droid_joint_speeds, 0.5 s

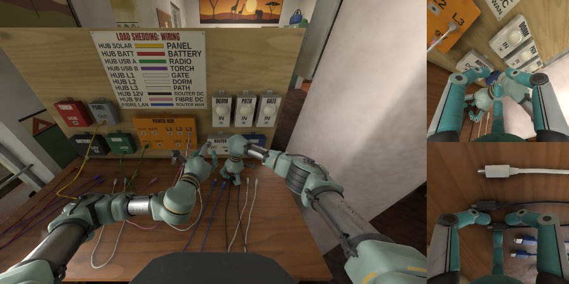R joints 73 13 -84 56 106 -99 -64, 611 -102 -1, 0 0 -100, -74 68 0, 29, tips 0 -23 132, 20 11 132, -19 11 132. L joints 56 28 -78 132 5 -96 -86, 542 22 259, 95 -30 0, -5 -16 99, 32, tips 0 24 147, 21 -12 146, -21 -12 147. Torso joints 359. Base. Head 0 36. Camera 113 0 609, 81 0 -59, 0 -100 0

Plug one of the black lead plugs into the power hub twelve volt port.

[0.00, 0.00, 0.00, 0.00, 0.00, 0.00, 0.00, 0.91, 0.000, 0.011, 0.000, -0.012, -0.006, -0.001, 0.012, -0.008, -0.001, 0.00, 0.00, 0.00, 0.00, 0.00, 0.00, 0.00, 0.77, 0.000, 0.000, 0.000, 0.000, 0.000, 0.000, 0.000, 0.000, 0.000, 0.000, 0.000, 0.000, 0.000, 0.00, 0.00]
